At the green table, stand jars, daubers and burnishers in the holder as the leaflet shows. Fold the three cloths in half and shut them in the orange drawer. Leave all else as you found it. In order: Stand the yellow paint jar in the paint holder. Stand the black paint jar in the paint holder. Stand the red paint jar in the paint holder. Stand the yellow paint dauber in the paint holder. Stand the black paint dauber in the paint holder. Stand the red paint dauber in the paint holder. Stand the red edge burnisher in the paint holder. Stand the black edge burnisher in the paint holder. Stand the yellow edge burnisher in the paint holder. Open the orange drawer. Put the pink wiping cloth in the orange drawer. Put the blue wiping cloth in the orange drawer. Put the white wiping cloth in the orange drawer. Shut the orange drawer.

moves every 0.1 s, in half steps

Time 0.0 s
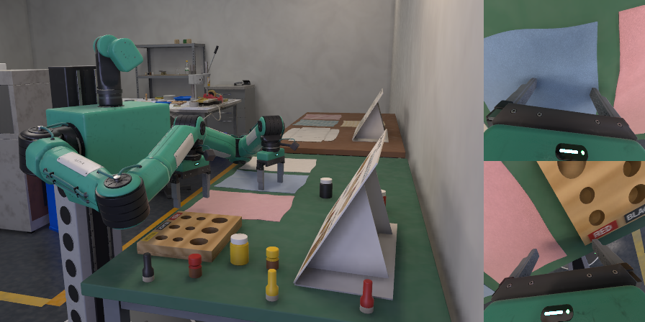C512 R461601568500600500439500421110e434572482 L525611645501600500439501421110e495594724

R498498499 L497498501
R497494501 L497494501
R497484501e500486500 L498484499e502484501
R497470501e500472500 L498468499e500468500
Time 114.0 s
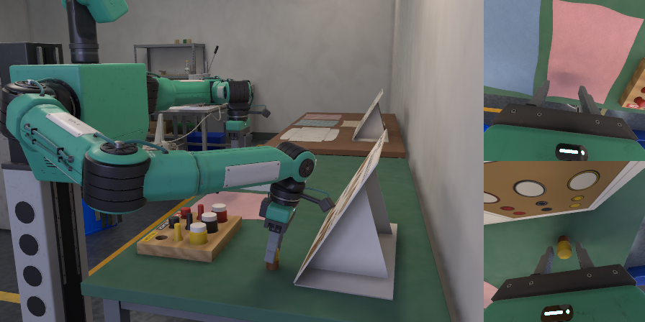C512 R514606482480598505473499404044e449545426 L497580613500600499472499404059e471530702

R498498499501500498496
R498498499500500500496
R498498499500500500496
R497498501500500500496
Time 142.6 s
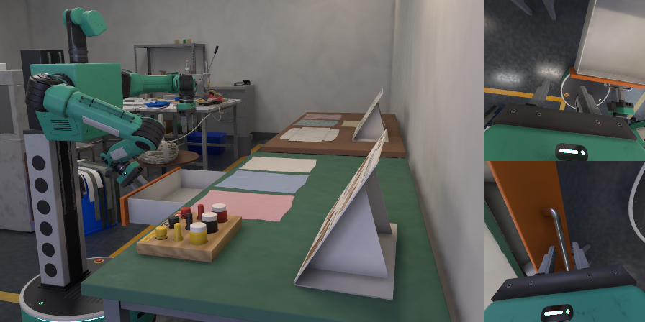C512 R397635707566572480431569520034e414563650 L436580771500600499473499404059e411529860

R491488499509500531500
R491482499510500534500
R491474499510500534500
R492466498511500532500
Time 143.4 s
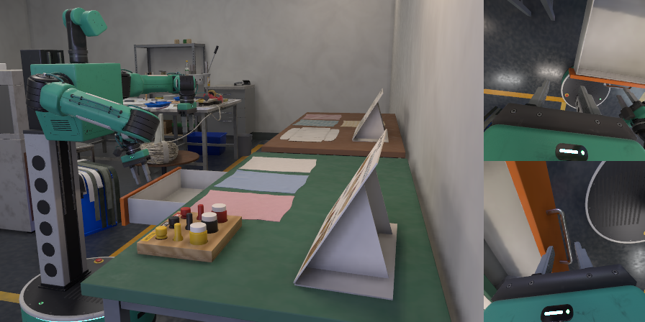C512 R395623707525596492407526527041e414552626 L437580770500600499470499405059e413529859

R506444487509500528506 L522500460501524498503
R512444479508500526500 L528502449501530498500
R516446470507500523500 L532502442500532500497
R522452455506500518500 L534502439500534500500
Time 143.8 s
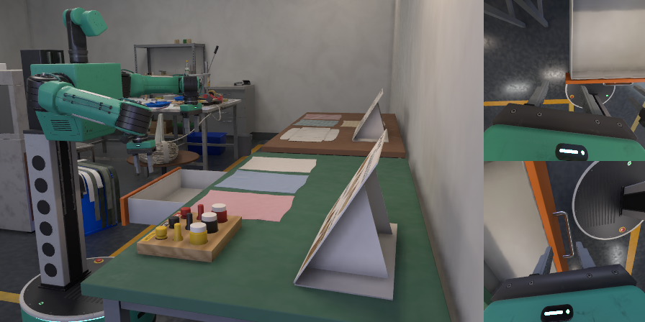C512 R398611703506600498404506528047e411544613 L443581760500600499452499412057e424531850

R528458442504500512500e465460423 L534502439500536500500
R534466427503500507500e457456420 L536502440501536498500
R540472414501500503505e447462414 L536500440501536498500
R541476408 L534502439500536500500
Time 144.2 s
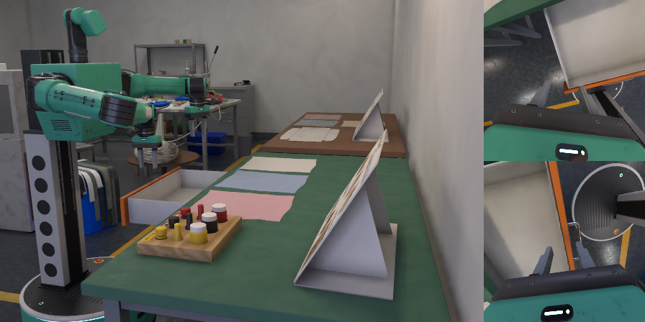C512 R405604689500600500404500528053e402536596 L452581748500600500431500428056e435533838

R542476406500500500497 L534502439500534500496
R542476406 L536502440499534497500
R544476407 L536500440499536497500e536498440
R544478407 L536502440500536500500e534496439
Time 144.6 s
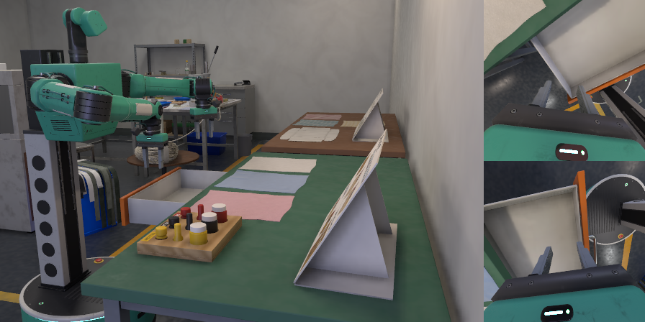C512 R415599669500600501404499528050e388530581 L460582735500600500414500448052e443534825

R544478407 L534502439500534500500
R542478406 L531504437500534500500
R541476408 L528504435499532497503
R541476408498500499500 L519504430499526497500
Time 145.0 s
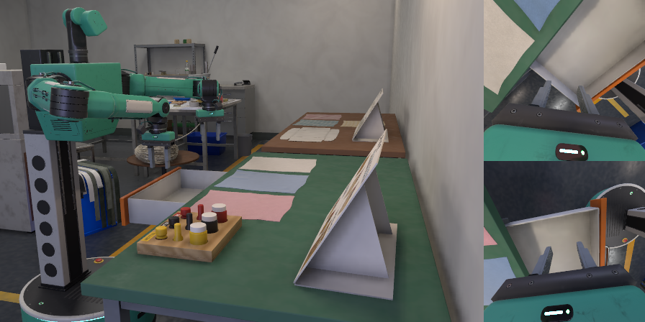C512 R424595650500600501404499528050e375527571 L467583722500600500404500471055e449534812

R541480408 L510504425498522499495
R540486407e461490479 L503506418500518500500
R537492408e469490486 L498508415500516500500
R535496407 L494508413499516497500e516504412
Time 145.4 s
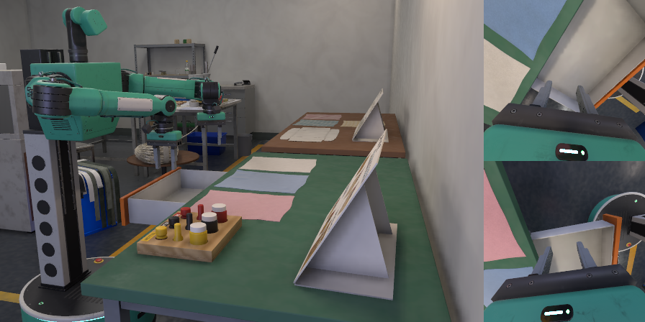C512 R433592630500600501404500528050e366524566 L469585705499600500401500485050e454535795

R533498406 L494508413498514499500e512498414
R532498407 L494504413498514499500e508496414
R531504409 L493508414500514500500
R532502407 L494506413498514499500
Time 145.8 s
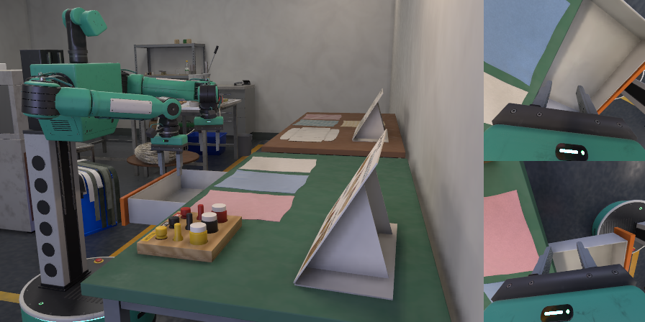C512 R441592611500600501404500528050e360524564 L468587686500600501400500496050e456535777

R532504407 L494508413498514499500
R531502409 L494508413498514499500
R532500412 L494508413498514499500
R529500422 L495506415499514497500
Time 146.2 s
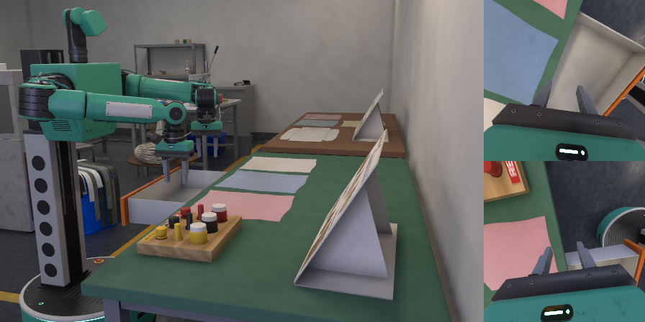C512 R448593591500600501404499528050e359525563 L467589667500600500400500506050e454536758

R524500433 L495506415499514497500e478496405
R517500452 L494506413498514499500e472494406
R510498471 L494506413498514499500
R504498489497500501500 L494508413500516500500
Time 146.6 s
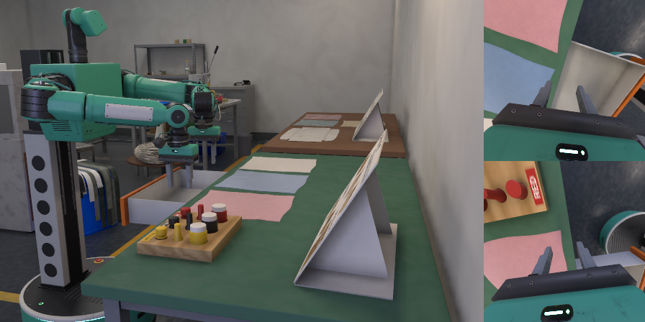C512 R452594580500600501404500528050e360526564 L467591648500600500401500516050e449536739

L495506415500514500500
L494506424498512499500
L496504437497510498500
R498496503 L497502454498508499500
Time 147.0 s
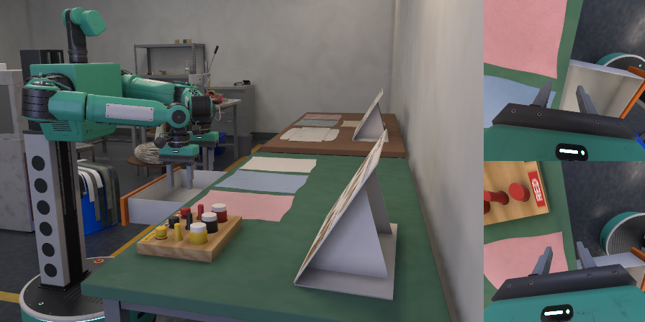C512 R452594579499600500404499528050e361526564 L466593632499600500403499526050e439536720

L499500471499506497500
L498498487
hold
hold
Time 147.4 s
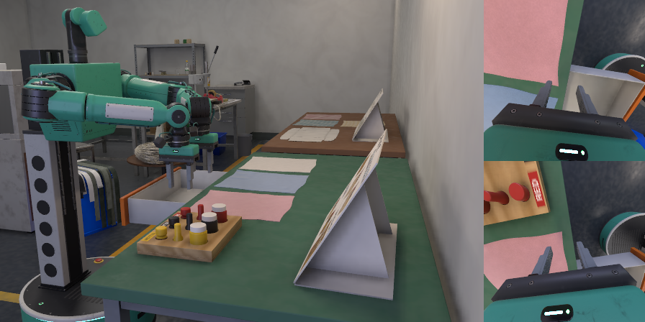C512 R452594579499600500404500528050e361526564 L466593627500600500404500528050e435535715

L500498504
hold
hold
L499498506
R500496504 L499498509
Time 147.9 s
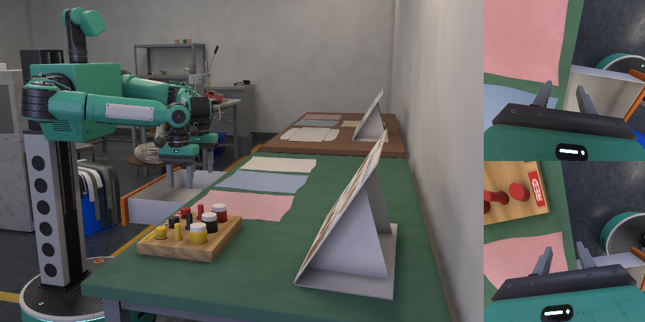C512 R452594579500600500404500528050e361526564 L466593627501600500404501528050e435535715

hold
hold
hold
B501500500
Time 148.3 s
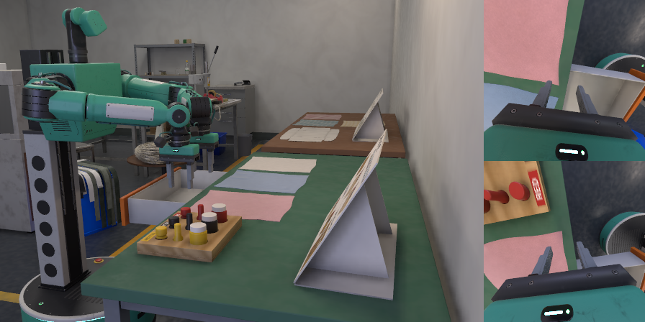C512 R452594579499600500404500528050e361526564 L466593628501600500404500528050e436535716

B507500500
R498498503 L498498503 B518500500
B530500499
B540500499
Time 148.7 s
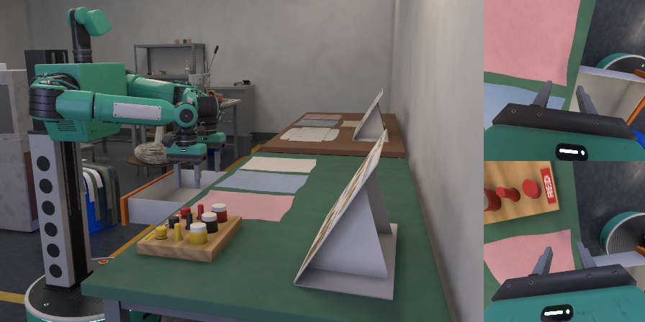C512 R460593577500600500404500528050e368526562 L475593626501600500404501528050e442536714

B546500499
B548500499
B547500499
B543500499
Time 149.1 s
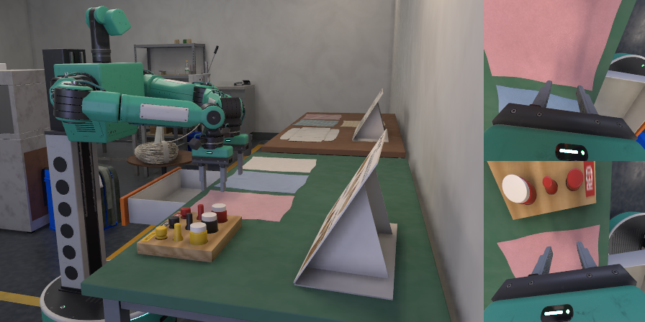C512 R480594571499600500404499528050e386526556 L494593619500600500404500529050e461535708

B536500500
B527500500
B514500500
hold
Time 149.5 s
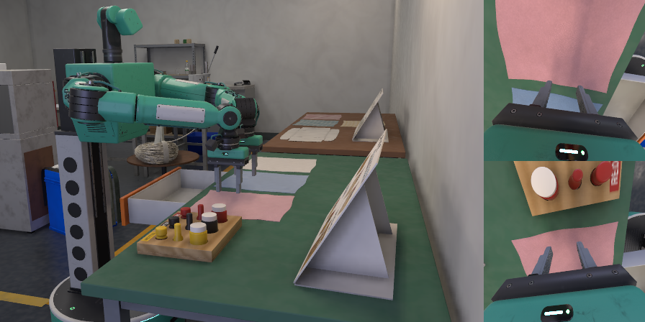C512 R489594568499600500404499528050e396526553 L503594617500600500404500529050e473535705

hold
hold
hold
hold
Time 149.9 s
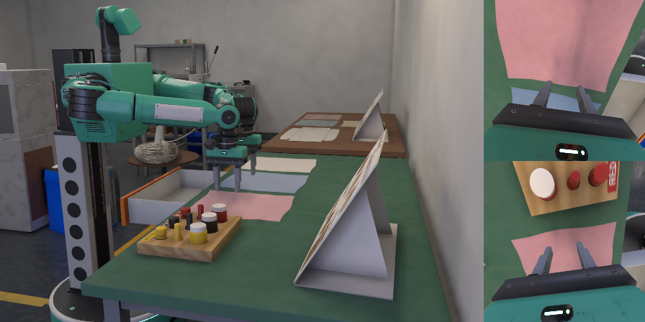C512 R488594568499600500404500528050e397526553 L502593617501600500404500528050e472535705

R501504503 L501502503
R498508503 L500506504
R502520504 L501516505
R507532504500500500503 L506524506500500500503
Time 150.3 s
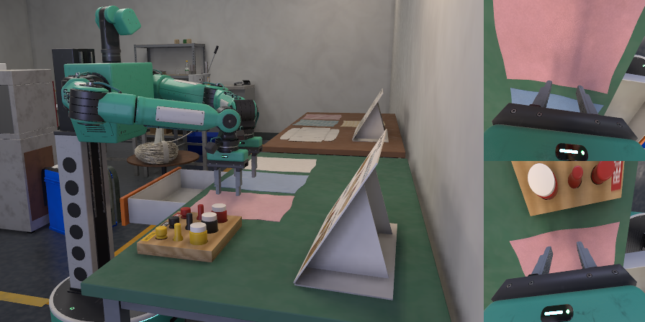C512 R489597569499600500404499528050e397527553 L503596617501600500404500529050e472537705

R509542505 L509534505
R507546504501500498496 L511540504500500500495
R504544505 L510538506
R504536505 L509536505
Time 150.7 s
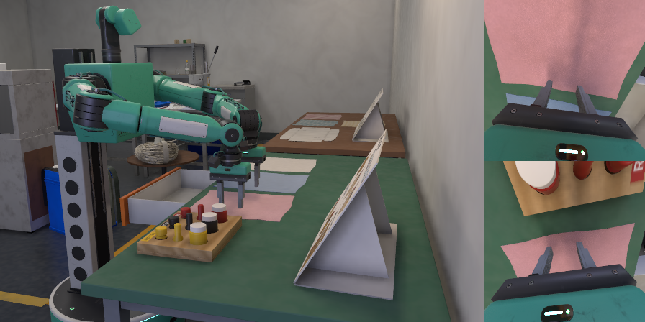C512 R490607569500600501404500528048e400531555 L506604618500600501404500529049e470541704

R502528504 L507532504497498501500
R501520503 L502528504
R499514502 L501520505500500500500
R498506503 L498514503
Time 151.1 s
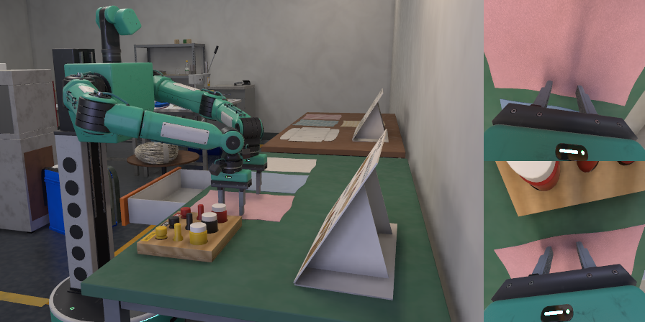C512 R491611569500600501404500528048e401533555 L507610618500600500404500528049e469544703

L496508502
R499498502 L498504503
hold
hold
hold
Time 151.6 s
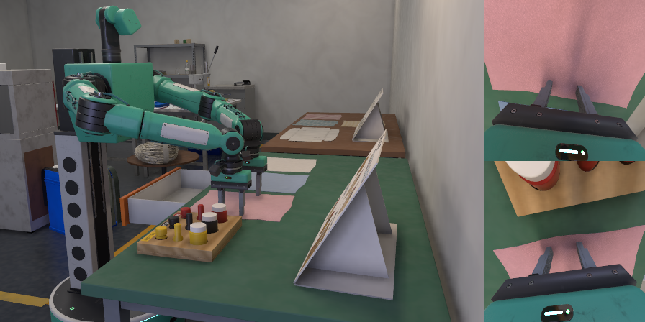C512 R491612569500600501404500528048e401533555 L507612618500600500404500528049e468545702

R496498502 L497500505
R496500502 L495502504
R496502502 L495504504
R496502502 L495502504
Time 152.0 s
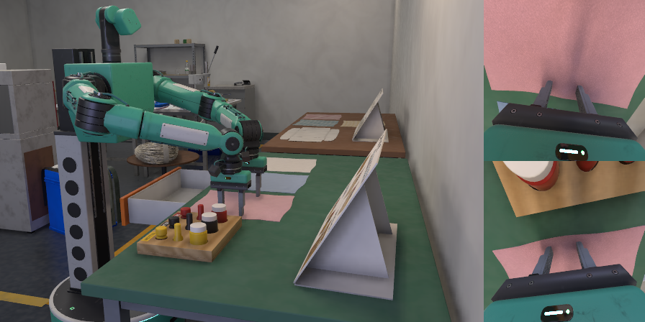C512 R491612569500600500404500528048e400534555 L506612618500600500404500528049e468545702

L495502504500500500497
R496504502 L495504504500500500496
hold
L498504503499500502503
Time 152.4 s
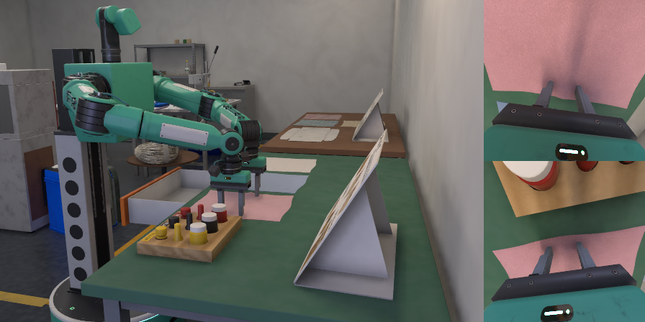C512 R490612569500600500404500528048e400534555 L506612618500600500404500528045e468545702

hold
hold
hold
hold
R496502502500500500494 L498502503500500500495
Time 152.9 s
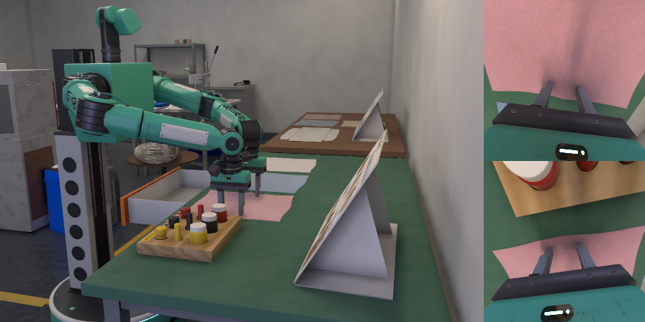C512 R490612569500600500404500528045e401534555 L506612618500600500404500528046e468545702

R496500502
R499500502500500500494 L498502503500500500494
hold
R499500502498500499497 L498502503500500500497
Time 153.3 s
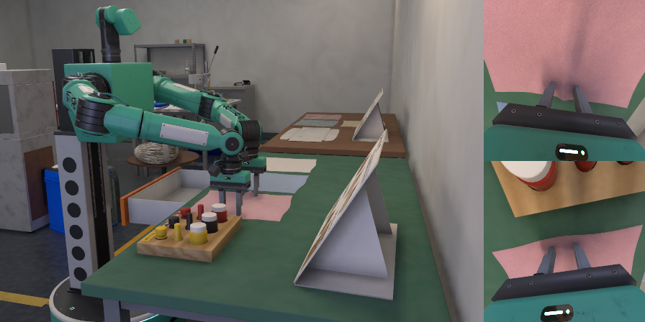C512 R490612570500600500404500528034e400534555 L506612618500600500404500528035e468545702

hold
R499500502500500500500
hold
R499500502500500500496 L498502503499500502496
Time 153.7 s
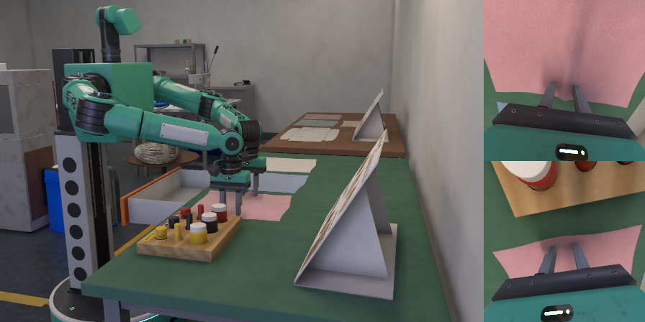C512 R490612570500600500404500528030e400534555 L506612618500600500404500528031e468545702

hold
L498502503500500500497
hold
hold
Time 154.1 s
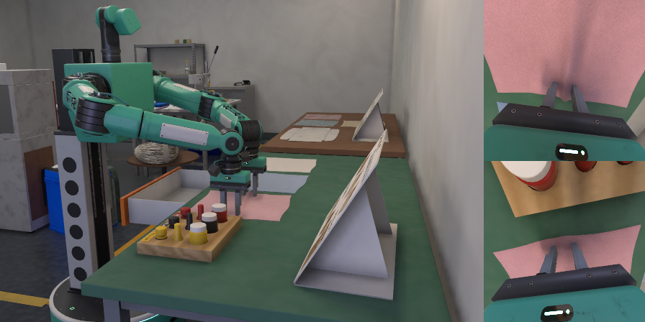C512 R490612570500600500404500528030e400534555 L506612618500600501404500529028e468545702

R499500502500500500494 L497502505500500500496
hold
hold
R499500502500500500494 L498502503499498502494
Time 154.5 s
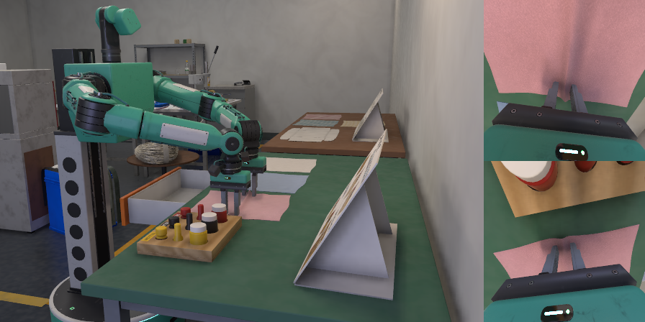C512 R490612570499600500404499528018e401534555 L506612618500600500404500529019e468545702

hold
L498502503500500500497
hold
hold
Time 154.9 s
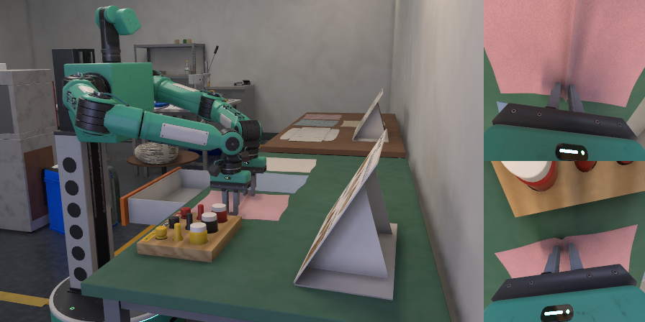C512 R490612570499600500404499528018e401534555 L506612618500600500404500528016e468545702

R499500502498500499494 L498502503499500502496
hold
R499500502500500500497
hold
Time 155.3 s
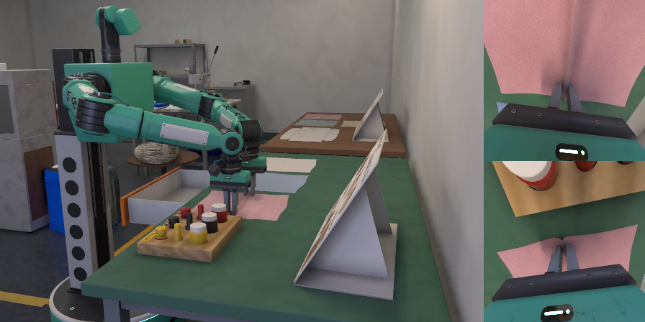C512 R490612570500600500404500528010e401534555 L506612618500600500404500528012e468545702

hold
R499500502500500500497 L497502505500500500496
hold
R496500502500500500504 L497502505500500500497
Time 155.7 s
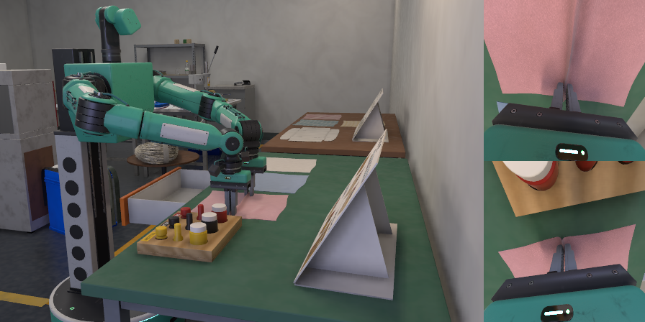C512 R490612570500600500404500528005e401534555 L506612618500600500404500528003e468545702

hold
R499500502 L498502503500500500506
R499500502500500500497 L498502503500500500497
hold
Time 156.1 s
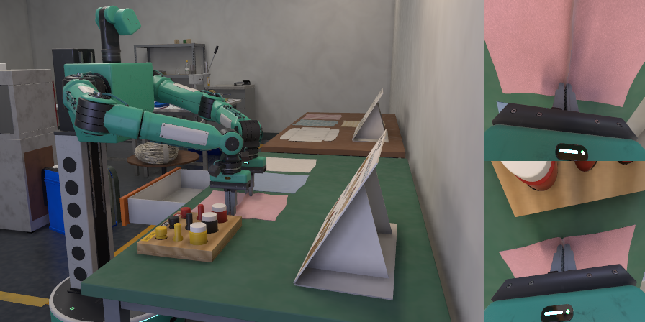C512 R490612570500600501404500528002e400534555 L506612618500600500404500528003e468545702

hold
L498502503500500500504
hold
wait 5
R499496502 L497498505
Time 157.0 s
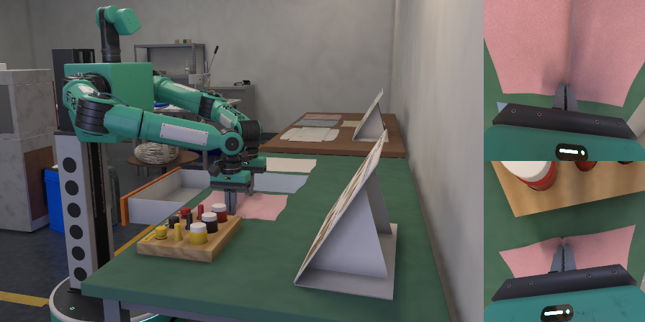C512 R490612570500600501404500528002e400534555 L506612618500600500404500529002e468545702

R499492502 L497494505
R499484502 L498486503
R498476503 L498476503
R498468503 L498468503
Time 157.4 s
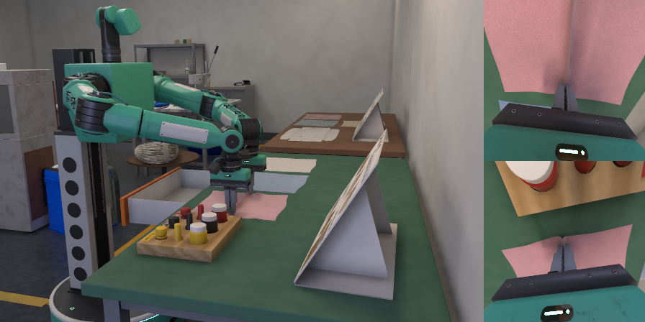C512 R490610570500600501404500528002e400533555 L506610618500600500404500528002e469544703

R498462503 L498462503
R499456502 L498458503e502474497
R499452502 L497452505
R498446503 L499446506
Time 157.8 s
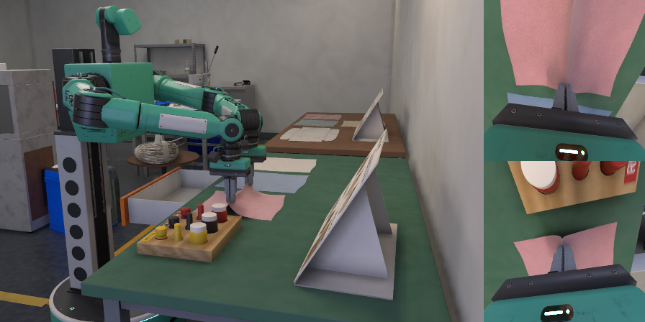C512 R490601569500600501404500528002e399530554 L506602618500600500404500529002e471539704

R498442503e504476500 L500442504
R499438502e503474499 L498440503
R499438502e503478502 L498440503
R498438503e503478502 L498438503
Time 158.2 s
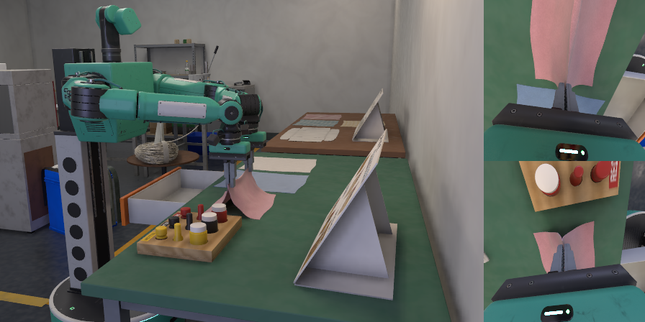C512 R490589570500600501404500528002e398524554 L506589618500600500404500528002e473533705

R498438503 L498440503
R499438502 L497440505
R499442502 L497442505
R498446503 L498446503
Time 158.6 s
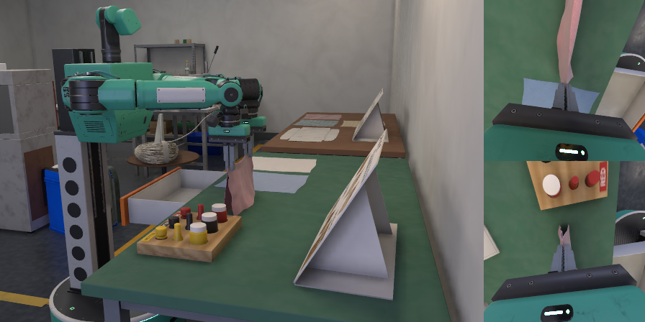C512 R490577570500600501404500528002e398520554 L506577618500600500404500529002e473527706

R498454503 L498456503
R499466502 L498468503
R499478502 L498478503
L498488503
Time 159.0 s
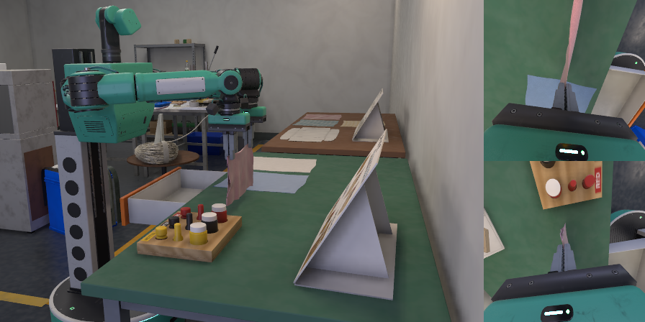C512 R490570570500600501404500528002e398517554 L506570618500600500404500528002e473524705

hold
hold
hold
R498496503
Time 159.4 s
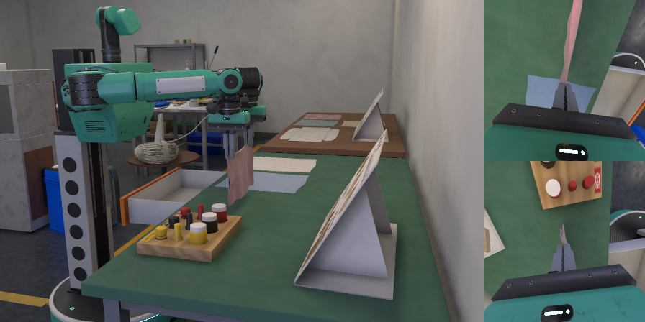C512 R490569570500600501404500528002e398517554 L506570618500600500404500529002e473523705

hold
hold
hold
hold
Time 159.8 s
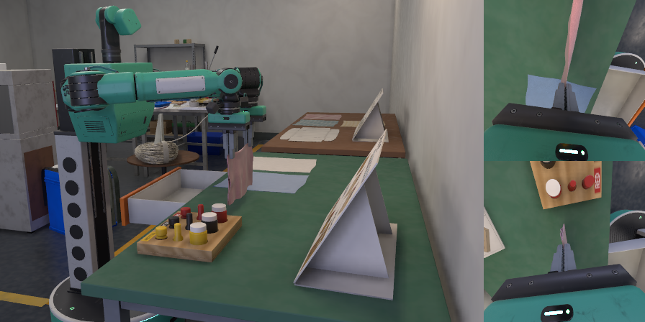C512 R490569570500600500404500528002e398517554 L506570618500600500404500529002e473523705

hold
hold
hold
hold
hold
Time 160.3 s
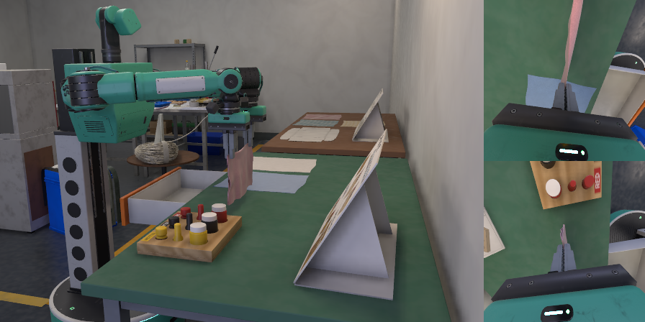C512 R490569570500600500404500528002e398517554 L506570618500600500404500529002e473523705

R497498510 L496498511
R496498519 L495498520
R494498529 L493498531e520502529
R491496541 L491498541e527502540
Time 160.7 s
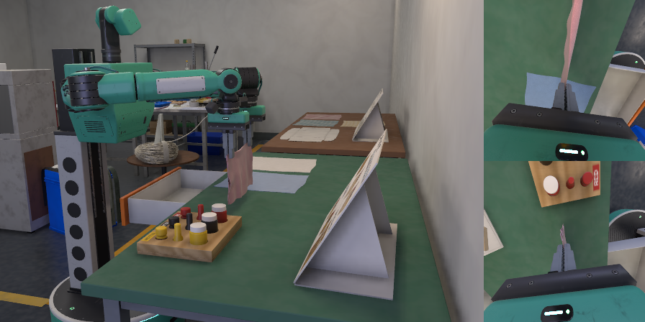C512 R490569573500600500404500528002e398517554 L505570621500600500404500529002e476524709

R489496554 L488498556
R487496564 L486496566
R485498575e515494507 L482498576
R483498583 L481498582
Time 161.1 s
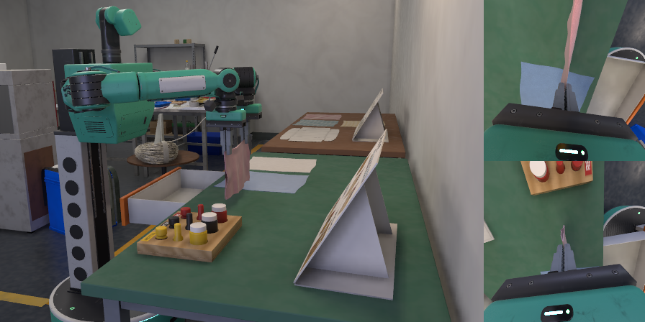C512 R487569585500600500404500528002e399517554 L503569634501600499404501529002e484526724

R482498587 L481500586502498501500
R482500587 L481498589
R482498587500500500500 L481498589e523506582
R482498587 L481498586
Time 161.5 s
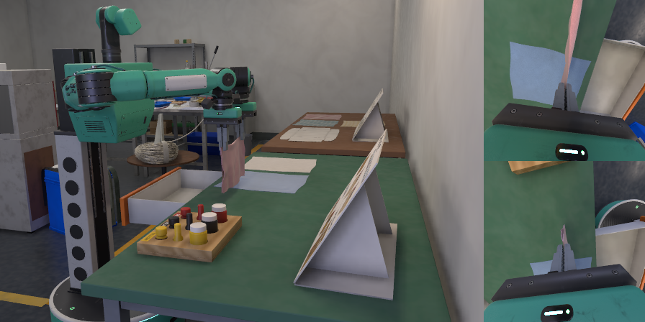C512 R484570603500600500404500528002e402516556 L499570652501600500404501528002e491528743

R481498586 L481498586
R481500586e536490522 L480500588
R481498589e538490523 L480498588
R482498587 L481498586
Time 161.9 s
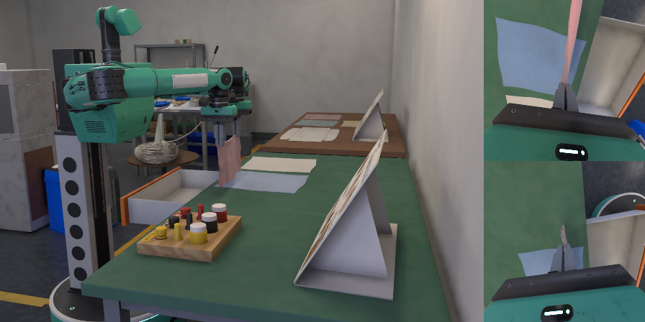C512 R480570621500600500404500528002e409514560 L495570669501600500404501528002e493529760

R482498587 L483498586
R482500585 L482500585
R480500584 L480500584
R478502580 L478502580
